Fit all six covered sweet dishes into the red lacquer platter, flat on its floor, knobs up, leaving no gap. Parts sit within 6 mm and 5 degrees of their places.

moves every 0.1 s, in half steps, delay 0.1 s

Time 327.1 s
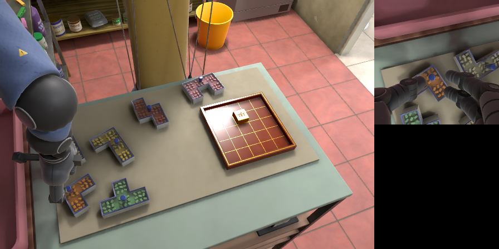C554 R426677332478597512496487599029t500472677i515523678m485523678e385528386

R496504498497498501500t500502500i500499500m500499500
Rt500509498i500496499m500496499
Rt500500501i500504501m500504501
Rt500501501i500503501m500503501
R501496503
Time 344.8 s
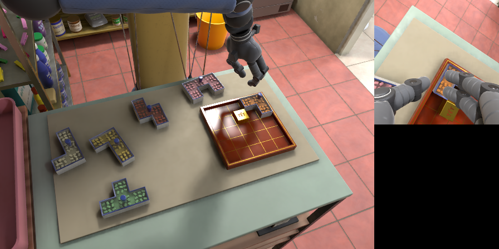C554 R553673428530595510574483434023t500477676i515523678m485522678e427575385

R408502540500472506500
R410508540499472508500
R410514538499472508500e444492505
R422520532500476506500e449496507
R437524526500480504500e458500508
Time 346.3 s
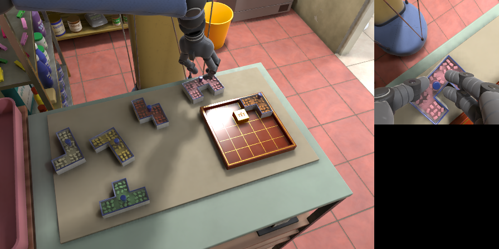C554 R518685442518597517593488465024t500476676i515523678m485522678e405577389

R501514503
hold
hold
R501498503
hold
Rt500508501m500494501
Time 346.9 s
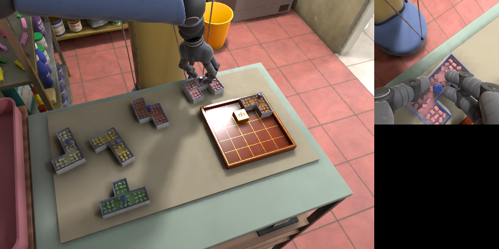C554 R518689442519597517593488465024t500476676i515523678m485522678e405580390

Rt500515496m500487495
Rt500515496m500487495
Rt500518493m500487495
Rt500519492m500487495
Rt500517492m500487495
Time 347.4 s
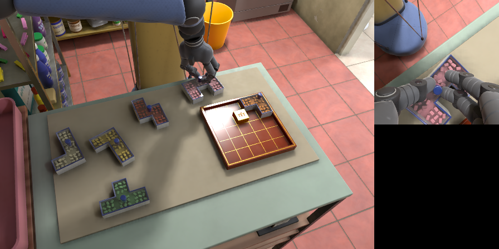C554 R518689442519597517593488465009t500488674i515523678m485517677e405580390

Rt500517491
Rt500516492
Rm500485494
hold
hold
R501480503
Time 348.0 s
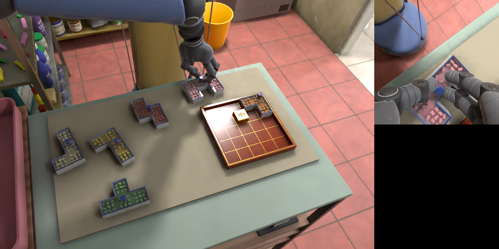C554 R518689442519597516593488465008t500491674i515523678m485519677e405580390

R502462501499498502500
R506454496499488502500
R513452490500478500500e516460483
R515460485500468500500e520460482
R515472480500464500500e525468487
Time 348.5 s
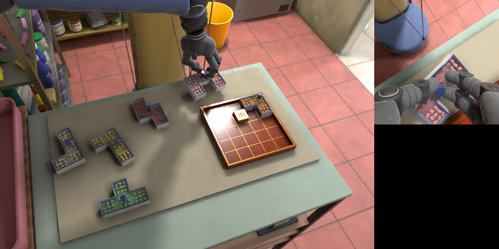C554 R519681440517597518596488473007t500492673i515523678m485520677e407574387

R515482480499462502500e530472486
R517484481499462502500
R517486481500462500500
R517488481500462500500
R517492481499462502500
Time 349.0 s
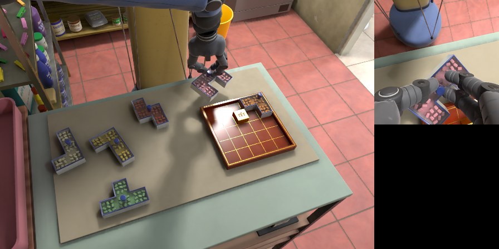C554 R523676434509597523599488512007t500492673i515523678m485520677e418566383

R519494480499464502500
R519494480500464500500e538478492
R517496481500462500500e542456487
R517496481498462499500e554442486
R517496479498462499500e552450489
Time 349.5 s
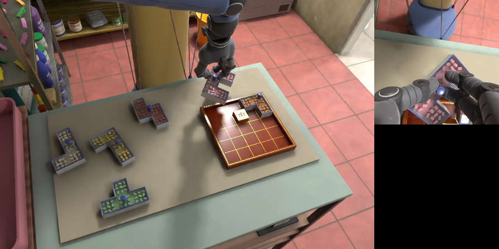C554 R527675429501597525590488543007t500492673i515523678m485520677e428559381

R517496479500464500500
R517496479499464502500
R517498481497462501500e558454496
R519496480498462499500e560444497
R519494480500462500500e552456500
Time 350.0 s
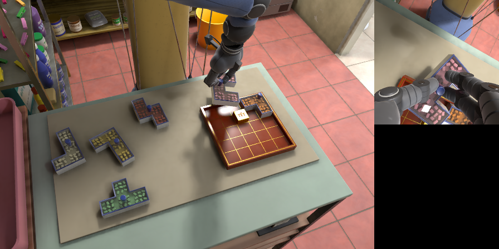C554 R532675422491597523566488574007t500492673i515523678m485520677e446545379

R518496482500464500500
R518498482498464499500
R517496479498462499500
R517496481500462500500
R518496482500462500500
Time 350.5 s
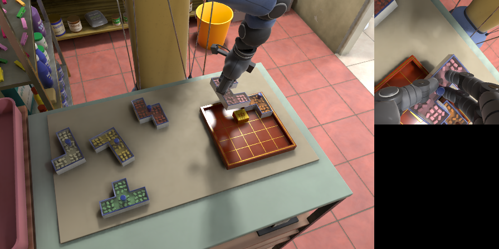C554 R536675415484597519536488592007t500492673i515523678m485520677e459539380

R521496481497462501500
R521496481497464501500e550478510
R518498482500464500500e544478510
R518496482500462500500
R518496482500462500500
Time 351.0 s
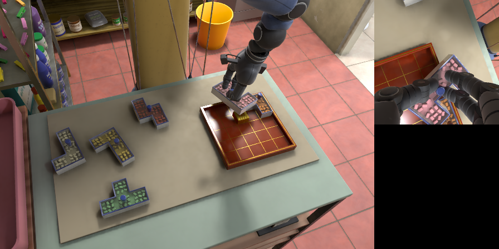C554 R541675410479597513505488599007t500492673i515523678m485520677e469534382

R518496482498462499500
R518498482498462499500
R519496480500464500500
R520496482500464500500
R518496482500462500500
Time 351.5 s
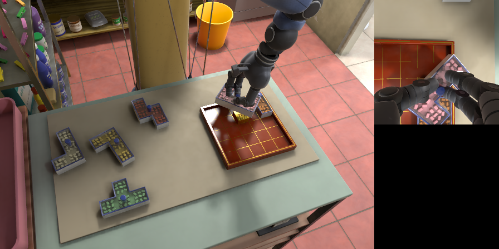C554 R546675403476597504467487593007t500492673i515523678m485520677e481529385

R518498482498462499500
R520498482498462499500e523496507
R518498482500462500500e522498509
R518498482500462500500
R520500482498464499500
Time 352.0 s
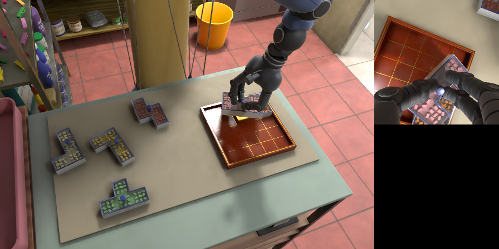C554 R551676397476597496436487575007t500492673i515523678m485520677e487526388

R520502484500464500500
R517502485500464500500
R517502485500468500500
R514504488498476499500
R508506492498484499500
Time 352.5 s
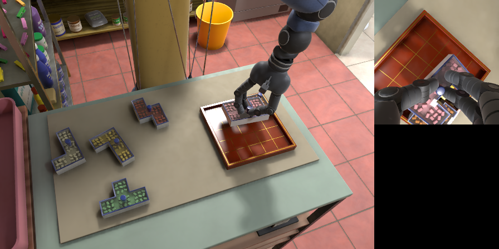C554 R555677392478597489416487553007t500492673i515523678m485520677e492524390

R505502498500492500500
hold
hold
hold
hold
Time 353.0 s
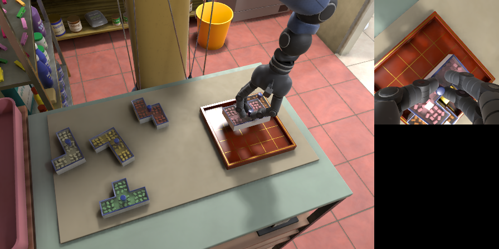C554 R556678391479597487412487546007t500492673i515523678m485520677e493524390

R502500501508500501500
R502504496516502504500
R502508494517502507500
R502510496515502506500
hold
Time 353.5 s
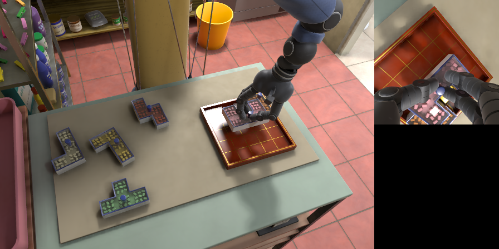C554 R556680390475597499414478546007t500492673i515523678m485520677e493528390

R502498501
hold
hold
R499498502
R500500500502500501500
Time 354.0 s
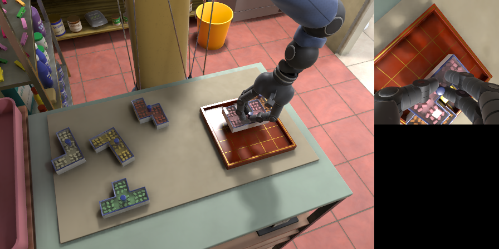C554 R556681390475597499414478546007t500492673i515523678m485520677e493528390

R502502501
hold
R501502503
R499506502
R501514503
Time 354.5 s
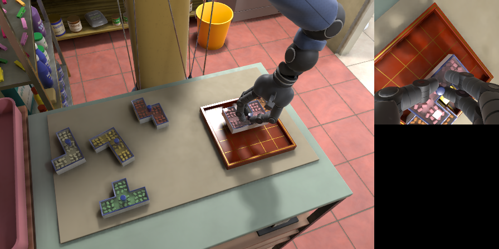C554 R556682389475597500414477545007t500492673i515523678m485520677e494529391

R501520503
R500520504
R501518503500502500500
R501512503
R499506502
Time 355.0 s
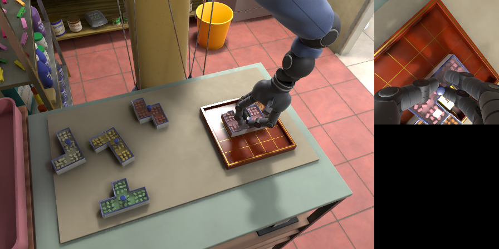C554 R556688389475597501414477546007t500492673i515523678m485520677e495534391

hold
R501498503
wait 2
R500500504t500510495m500487495
R500502504t500503499m500496499
Rt500499500i500501500m500501500
R499500502t500497500i500503500m500502500
